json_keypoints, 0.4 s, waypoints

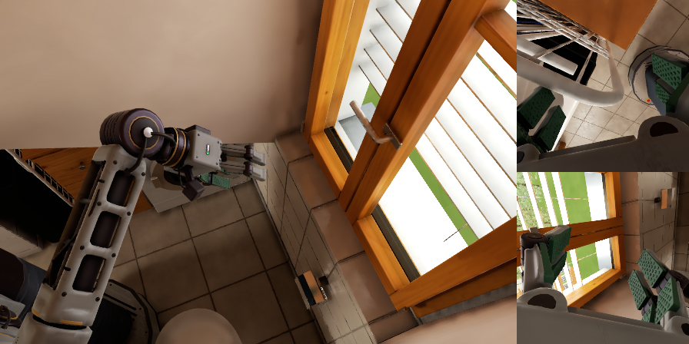R 510 -620 1512, 37 -57 -73, -17 74 -65, 84. L 545 440 1139, 0 0 -100, 0 -100 0, 112. Camera 211 -797 2160, 42 20 -88, 40 -92 -2
{"right": {"points": [465.6, -551.3, 1599.9, 518.3, -658.2, 1545.9, 501.1, -581.3, 1477.6]}, "left": {"points": [545.1, 439.6, 1258.7, 544.9, 373.6, 1138.7, 544.8, 505.5, 1138.7]}}

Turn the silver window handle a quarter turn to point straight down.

{"right": {"points": [520.8, -586.0, 1549.1, 590.1, -693.3, 1530.0, 576.4, -645.0, 1448.6]}, "left": {"points": [544.7, 440.1, 1258.4, 544.6, 374.0, 1138.5, 544.5, 506.0, 1138.4]}}
